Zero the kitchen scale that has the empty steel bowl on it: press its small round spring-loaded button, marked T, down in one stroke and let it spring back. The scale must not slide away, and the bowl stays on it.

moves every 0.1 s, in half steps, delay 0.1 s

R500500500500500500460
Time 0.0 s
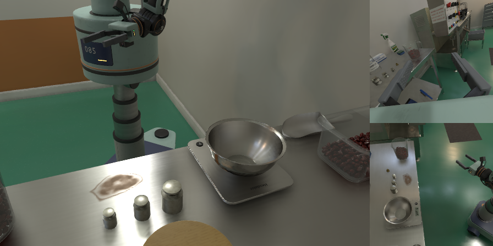C532 R437558448440507420421508560080e493461494

R510502494504496499460
R525504482511492499460
R547508469519484499500
R567514455527478499460
R582518445534472496460
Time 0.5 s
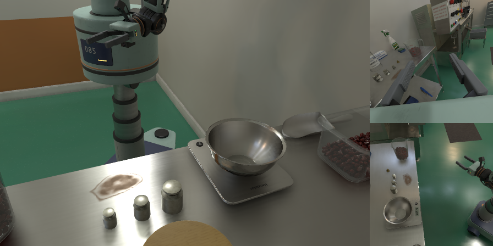C532 R440558446443510419419506558059e491459495

R594520438538470497462
R599522435542468496500
R601524435542466496500
R601526435542466496500
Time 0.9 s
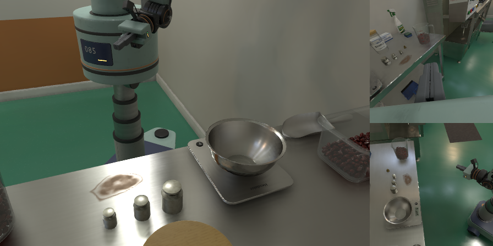C532 R453562437455527415411497546000e486452497

R601526437542464496500
R601526437542464496500
R600526439542464496500e468476498
R598530439543466494500e475486494
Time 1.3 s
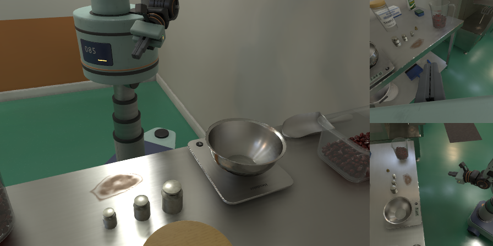C532 R468566427471546416405490528000e480446498

R596532438543466494500
R596534440543466494500
R594536439542466496500
R587536444542468496500
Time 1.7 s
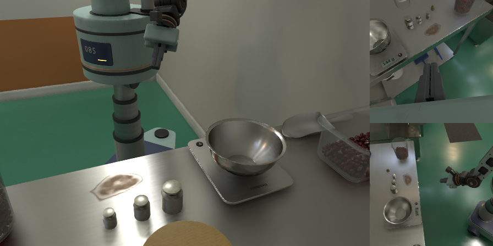C532 R483571418486565425401488509000e476445496

R579536448538470497500
R572536454536472497500
R560528460528476497500e534538488
R549522469522480495500
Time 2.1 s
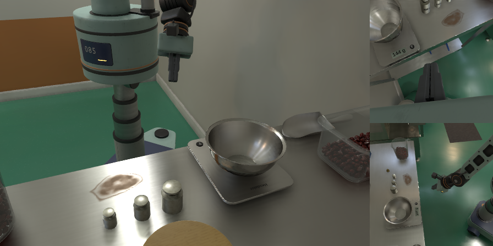C532 R495577409497579439401489491000e480449494

R541518476516484496500
R528516478513488497500
R525516482513488499500
R529518483515488498500e421526430
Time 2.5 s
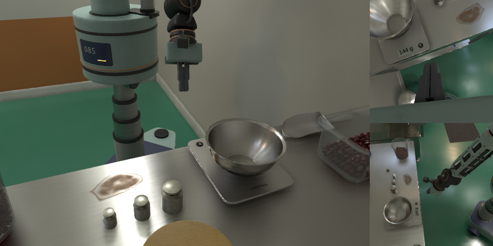C532 R501581404504585448402493481000e476453487

R533530475521484497500e404546414
R539540467526480496500
R539544467528478497500
R532540471523480498500
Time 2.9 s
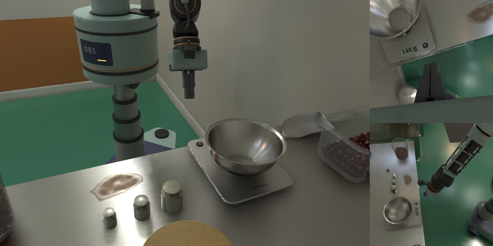C532 R506585401508590456404495474000e463459475

R520526485515486498500
R507514489509492498500
R498506493
R497500497
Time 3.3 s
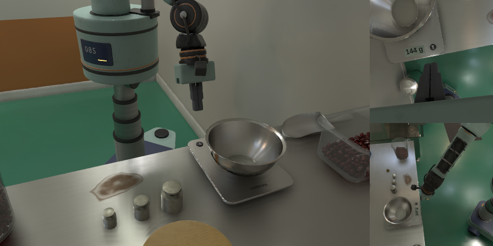C532 R511590398512594467406499465000e453469465

R494500499
hold
R502502499
R506516485
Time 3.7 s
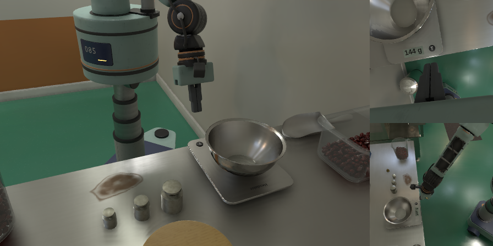C532 R510590397512594467406500465000e452470464

R510532468
R512552454
R513566450
R510570459
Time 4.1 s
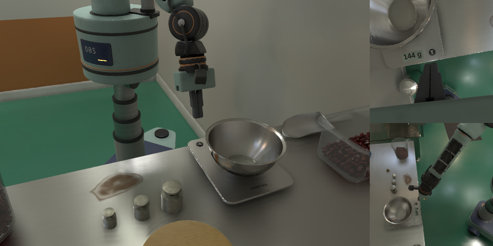C532 R511594393512594468406500465000e452475462

R509566471
R504556485
R502542492
R500534498
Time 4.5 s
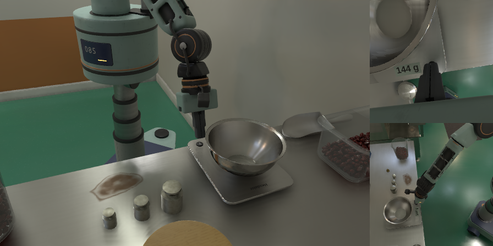C532 R513604388512594468406500465000e454486458

R500528500
R500520500
hold
hold
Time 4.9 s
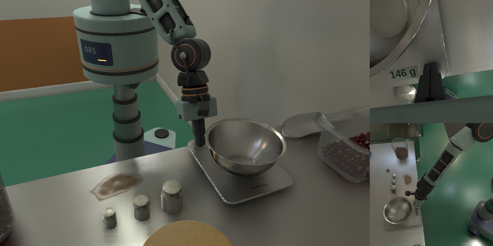C532 R513608388513594467406500465000e455490458

hold
R500492500
R499470504
R495440513
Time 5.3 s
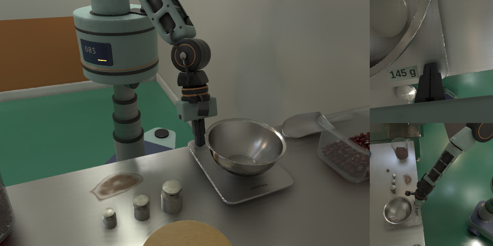C532 R513608388513594467406500465000e455490458

R489410528500500500540
R482390547500500500540
R475382564500500500540
R472382577500500500540
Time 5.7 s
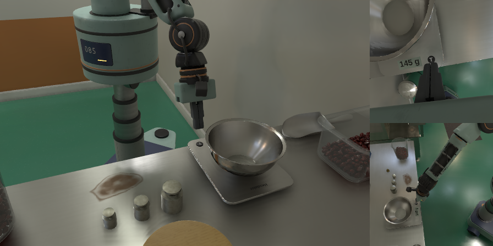C532 R511596391513594467406500465000e453479460

R470386583500500500540
R472402577502500500540
R475422564502500500540
R483450543502500500540
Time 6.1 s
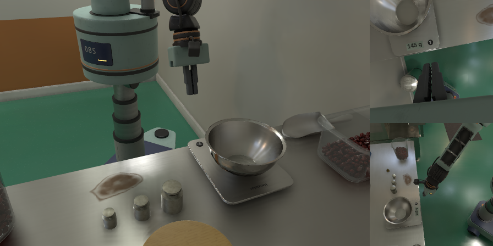C532 R507579403513593467406500465011e448460469

R490474524500500500540
R497490512500500500540
hold
hold
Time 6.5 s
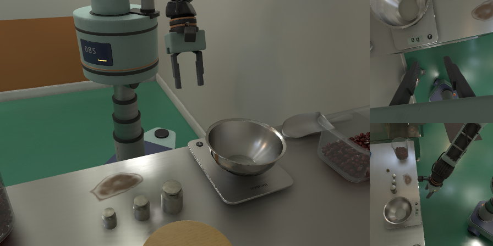C532 R505574407513594467406500465058e446453473

hold
hold
hold
hold
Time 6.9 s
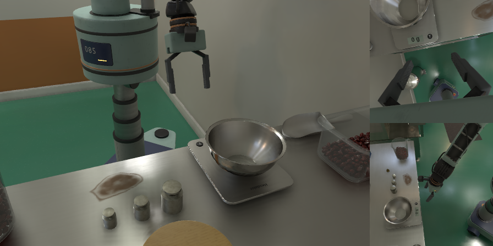C532 R505574407513594467406500465080e446453473

hold
hold
hold
hold
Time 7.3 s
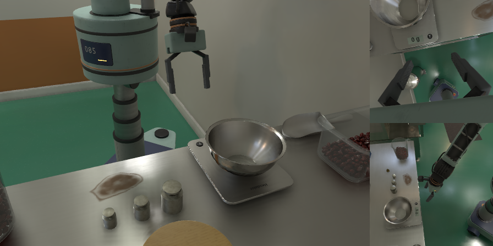C532 R505574407513594467406500465080e446453473

done
